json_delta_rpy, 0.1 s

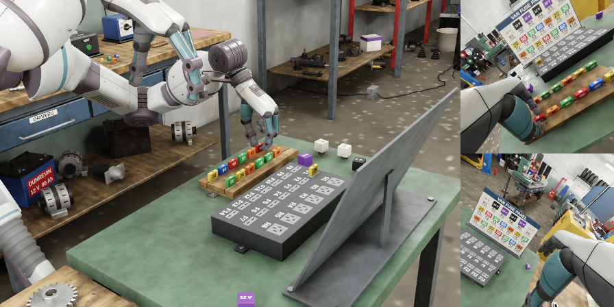R 652 69 365, 0 0 -100, 100 0 0, 119, tips 21 -14 152, 30 130 154, 6 130 155. L 522 548 46, 0 0 -100, -100 3 0, 7, tips 21 -39 153, 24 -77 154, 9 -54 93. Base. Camera 1252 -545 620, -55 72 -42, 81 59 -5

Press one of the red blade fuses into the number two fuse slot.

{"left": {"position": {"x": 0.1, "y": -0.7, "z": 0.0}, "grip": 0.02, "thumb": {"thumb_x": -0.1, "thumb_y": -2.1, "thumb_z": 0.5}, "index": {"index_x": 0.0, "index_y": 2.8, "index_z": 1.1}}}
